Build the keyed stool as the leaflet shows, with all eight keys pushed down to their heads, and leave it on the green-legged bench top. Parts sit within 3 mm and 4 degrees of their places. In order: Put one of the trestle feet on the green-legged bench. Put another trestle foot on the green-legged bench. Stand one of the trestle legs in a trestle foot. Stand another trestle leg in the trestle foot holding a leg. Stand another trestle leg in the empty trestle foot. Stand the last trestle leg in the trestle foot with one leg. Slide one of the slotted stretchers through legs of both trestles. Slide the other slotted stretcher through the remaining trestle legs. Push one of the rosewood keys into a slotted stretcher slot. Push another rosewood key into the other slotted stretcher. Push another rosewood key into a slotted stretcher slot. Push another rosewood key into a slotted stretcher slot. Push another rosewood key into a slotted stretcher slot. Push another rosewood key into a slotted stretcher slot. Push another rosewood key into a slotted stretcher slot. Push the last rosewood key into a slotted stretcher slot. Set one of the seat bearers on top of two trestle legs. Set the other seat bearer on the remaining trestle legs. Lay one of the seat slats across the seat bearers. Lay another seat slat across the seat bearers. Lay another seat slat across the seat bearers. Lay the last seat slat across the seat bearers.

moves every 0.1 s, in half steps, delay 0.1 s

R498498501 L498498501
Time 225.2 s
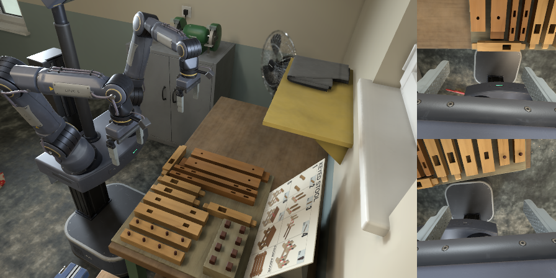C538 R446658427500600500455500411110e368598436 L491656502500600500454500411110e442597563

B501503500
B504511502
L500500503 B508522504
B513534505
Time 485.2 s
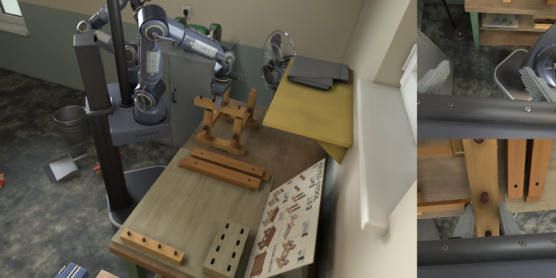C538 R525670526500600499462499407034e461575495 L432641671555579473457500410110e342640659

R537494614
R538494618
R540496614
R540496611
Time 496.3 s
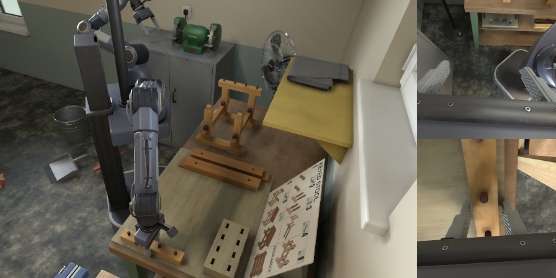C538 R466728386500600500462500407047e460620446 L432641670555579473456500410110e342640659

R501500502500500500460
R500498500500500500460
R501498502500500500460
R500498500500500500490
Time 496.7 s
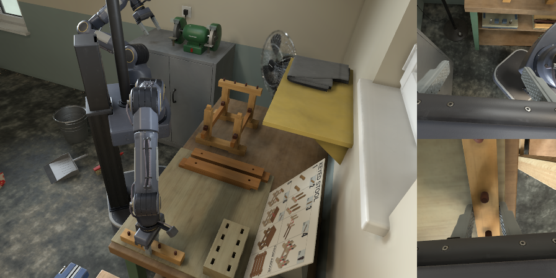C538 R466728386500600500462500407034e460620446 L432641670555579473456500410110e342640659

R500498500500500500490
R500498500500500500490
hold
hold
hold
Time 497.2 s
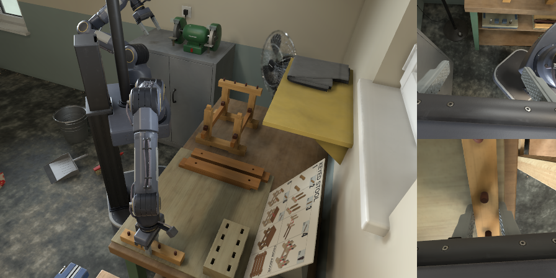C538 R466728386500600500462500407034e460620446 L432641670555579473456500410110e342640659

hold
R501466502
R503436507
R514422537
R527432573
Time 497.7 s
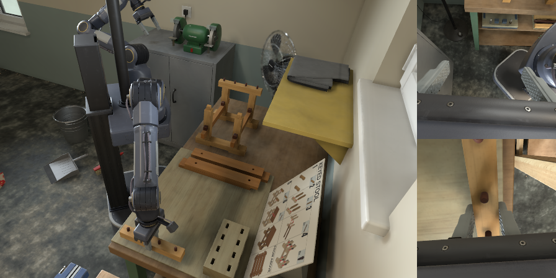C538 R467720386500600500462500407034e460616448 L432641670555579473457500410110e342640659

R539444597e510412561
R542452604
R543460609
R543460609
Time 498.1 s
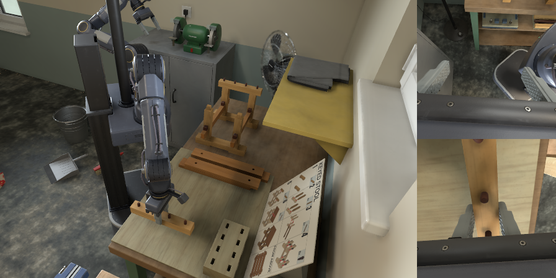C538 R476708409500600499462500407034e463595464 L432641670555579474457500410110e342640659

R542462607
R545460610
R543460609
R544460606
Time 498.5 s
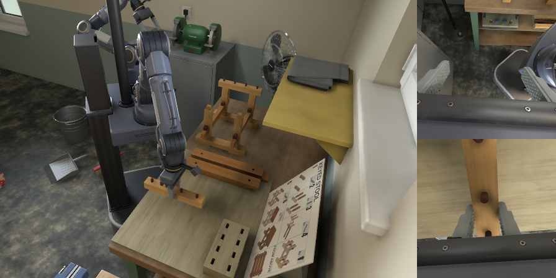C538 R484701430500600500462500407034e464583478 L432641670555579474457500410110e342640659

R543460609
R543462609
R544462606
R545460607
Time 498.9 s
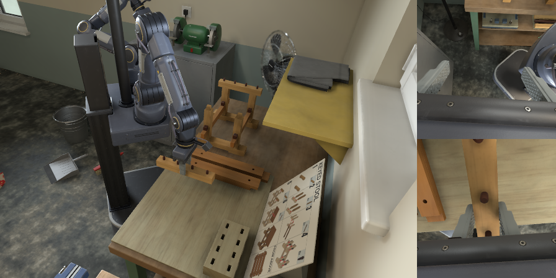C538 R492694450500600500462500407034e461577489 L432641670555579473457500410110e342640659

R544460606
R544460606
R542462607
R544462606
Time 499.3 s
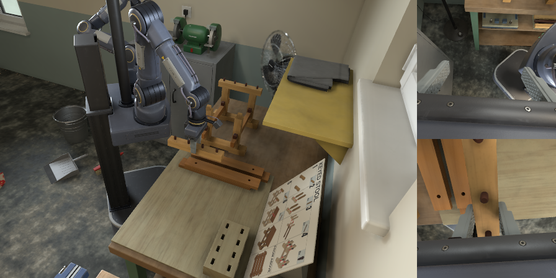C538 R501686472500600499462499407034e455572500 L432641670555579473457500410110e342640659

R544462606
R544462606e486496514
R546462609e492498506
R547462606
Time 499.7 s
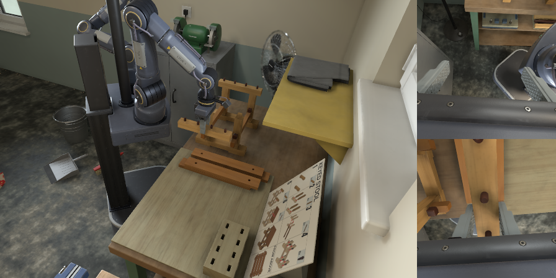C538 R509678494500600499462499407034e450571505 L432641670555579473457500410110e342640659

R546460609
R544462603
R537468588
R530476566
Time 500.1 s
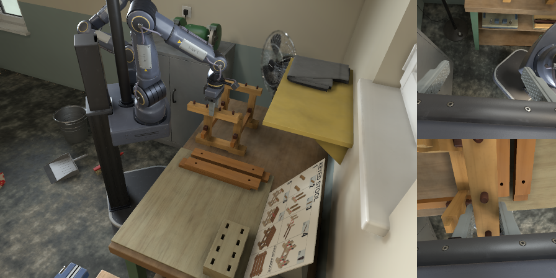C538 R518670515500600499462499407034e452572502 L432641671555579473456500410110e342640659

R516486536
R506494513
hold
hold
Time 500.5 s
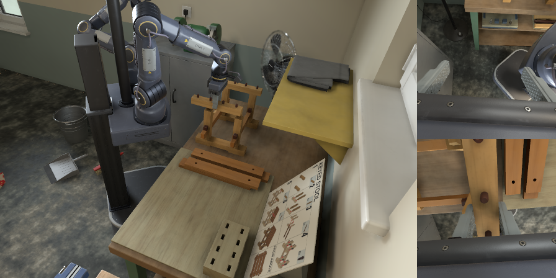C538 R521668522500600500462500407034e456573498 L432641671555579473456500410110e342640659

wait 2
R500500497
R499500496
hold
R500500497
hold
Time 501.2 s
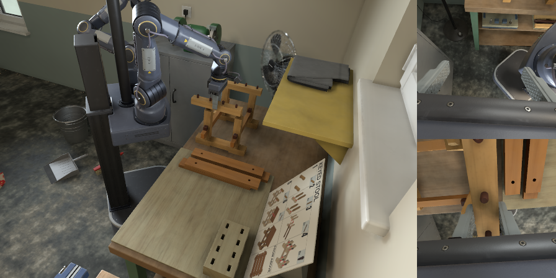C538 R521668521500600500462500407034e456573498 L432641671555579473456500410110e342640659

hold
R515500509
R529500520
R540502527
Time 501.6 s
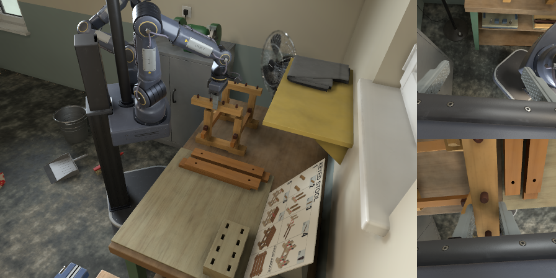C538 R522668522500600500462500407034e457574497 L432641671555579473456500410110e342640659

R540502527
R532508523
R524516517
R511520507
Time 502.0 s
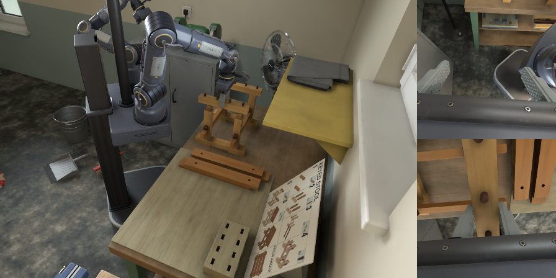C538 R529669527500600500462500407034e469579489 L432641670555579473456500410110e342640659

R504522502
R500524500
R499526498
R499528498e518514488
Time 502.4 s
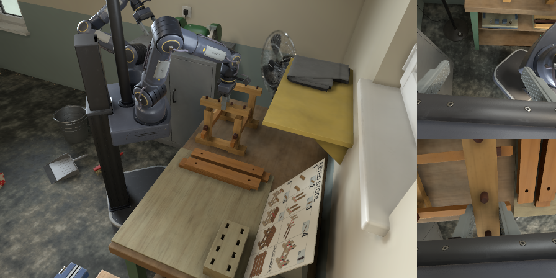C538 R531674528500600500462500407034e474581487 L432641671555579473456500410110e342640659

R500528500
R502518499
hold
hold
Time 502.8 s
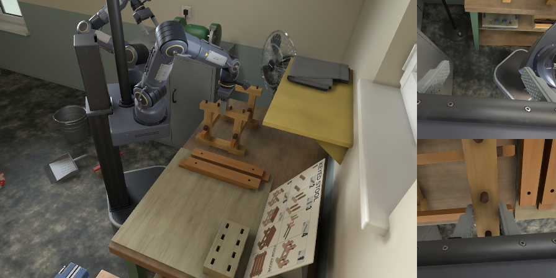C538 R531679529500600500462500407034e477583486 L432641670555579473456500410110e342640659

hold
R499504498500502500510
hold
hold
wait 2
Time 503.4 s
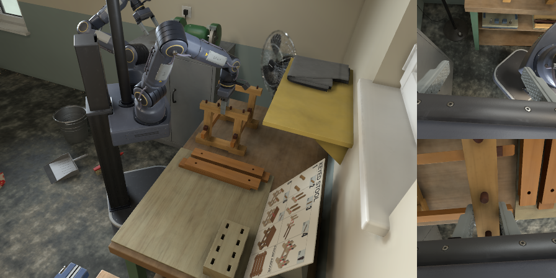C538 R531679528500600500462500408044e477584486 L432641671555579473456500410110e342640659

hold
R500488500
R500470500
R500458497
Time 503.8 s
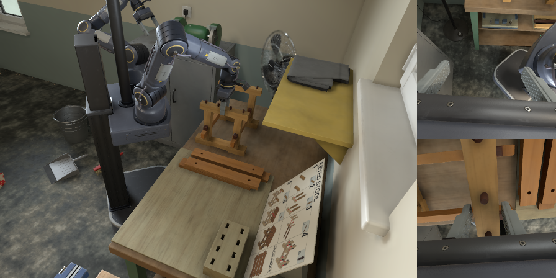C538 R531678529500600500462500408044e476583486 L432641670555579473456500410110e342640659

R499456498
R500468500
R500484500
hold
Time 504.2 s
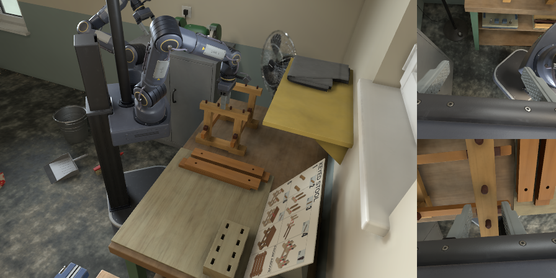C538 R531671529500600500462500408044e472580488 L432641671555579473456500410110e342640659

hold
R498484466500500500519
R496472431
R495486407
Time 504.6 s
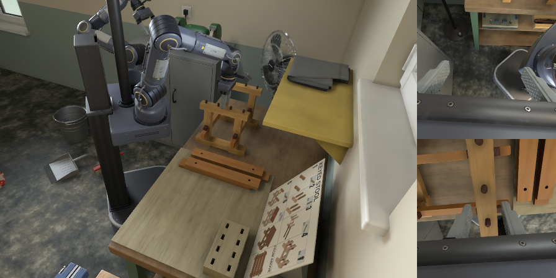C538 R531669524500600500462500408044e467578490 L432641671555579473456500410110e343640659

R494516400
R494544400
R497560403
R498568404
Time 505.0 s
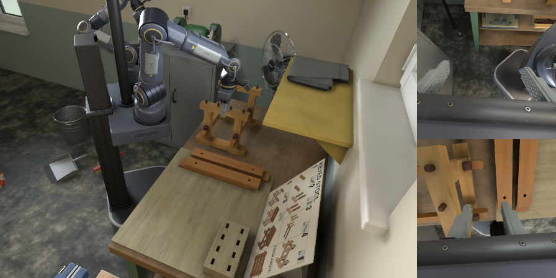C538 R530671507500600500462500408044e462576492 L432641671555579473456500410110e342640659

R498568404
R499566406e522526454
R500566408
R500556423
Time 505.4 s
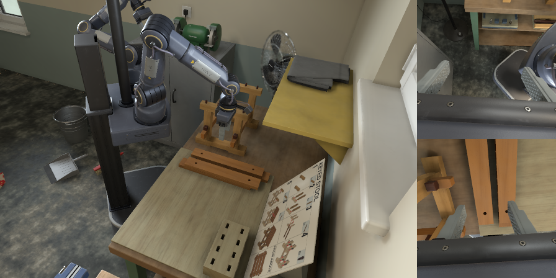C538 R529687486500600500462500408063e468582482 L432641671555579473456500410110e342640659

R499542442
R499522467
hold
hold
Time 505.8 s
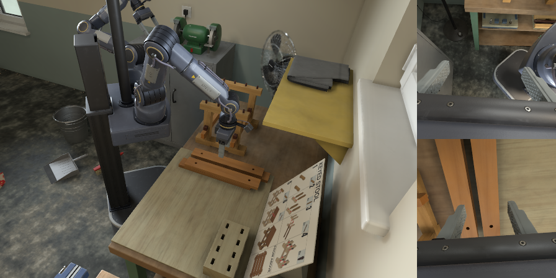C538 R529694475500600500462500408063e470585478 L432641670555579473456500410110e342640659

R500498500
R500504500
R500530500
R500558500
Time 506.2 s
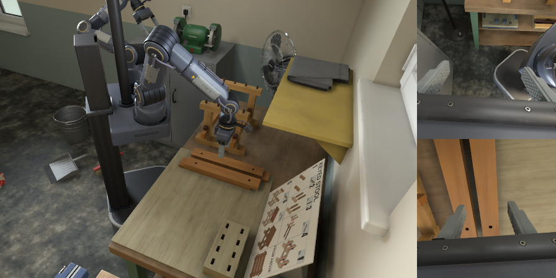C538 R529695475500600500462500408063e470585478 L432641670555579473456500410110e342640659

R502582499500498500500
R503590498
R502588499e541554462
R500578500
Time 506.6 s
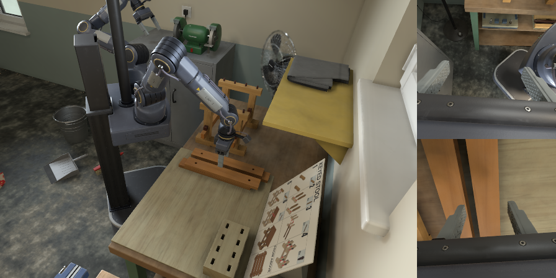C538 R530710475500600500463500407063e477593471 L432641670555579473456500410110e342640659

R499568498
R500554500
R500532500
hold
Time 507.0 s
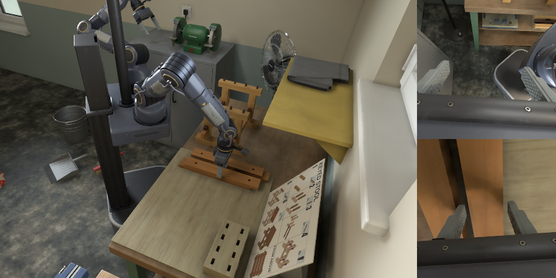C538 R530725475500600500463500407063e485603466 L432641670555579473456500410110e342640659

hold
R498498501500500500460
R500500500500500500460
R500500500500500500460
hold
